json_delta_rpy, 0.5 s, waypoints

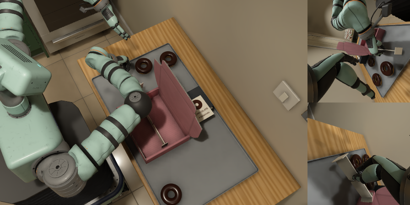R 431 137 83, 7 -25 -97, 95 30 -1, 0, tips 13 36 104, 18 45 106, 6 45 105. L 483 238 226, 48 -13 -87, 6 99 -11, 81, tips 13 10 103, 18 -89 104, 3 -89 105. Base. Camera 201 -485 1192, 22 35 -91, 87 -50 1

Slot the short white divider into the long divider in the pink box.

{"right": {"position": {"x": -11.5, "y": -45.2, "z": 47.9}, "rotation": {"roll": -0.7, "pitch": 0.6, "yaw": 18.8}, "thumb": {"thumb_x": 3.6, "thumb_y": 30.6, "thumb_z": -17.8}, "index": {"index_x": -2.7, "index_y": -22.4, "index_z": -12.6}, "middle": {"middle_x": -1.2, "middle_y": -10.2, "middle_z": -5.5}}, "left": {"position": {"x": 0.0, "y": -0.5, "z": 0.1}}, "base": {"forward": 0.0, "left": 0.1, "turn_left": 0.0}}
